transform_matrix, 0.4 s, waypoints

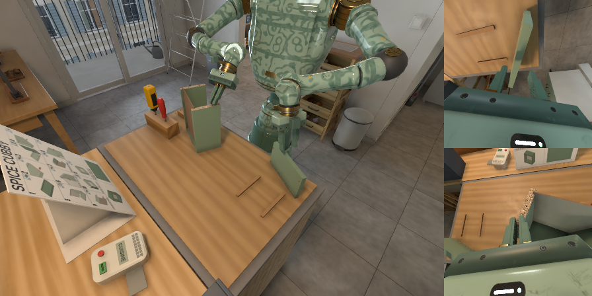R 525 -44 258, 72 4 -69, 6 -100 0, 6. L 479 278 174, 16 27 -95, -85 53 1, 44. Base. Camera 1082 458 704, -56 -46 -68, -63 77 -1
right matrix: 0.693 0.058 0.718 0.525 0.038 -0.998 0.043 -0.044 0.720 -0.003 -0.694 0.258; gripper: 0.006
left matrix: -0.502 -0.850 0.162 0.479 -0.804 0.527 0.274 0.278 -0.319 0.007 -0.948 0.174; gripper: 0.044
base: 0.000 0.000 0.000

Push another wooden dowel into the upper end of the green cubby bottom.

right matrix: 0.707 0.059 0.704 0.525 0.041 -0.998 0.043 -0.043 0.706 -0.002 -0.709 0.243; gripper: 0.000
left matrix: -0.502 -0.850 0.161 0.480 -0.804 0.527 0.274 0.278 -0.318 0.008 -0.948 0.173
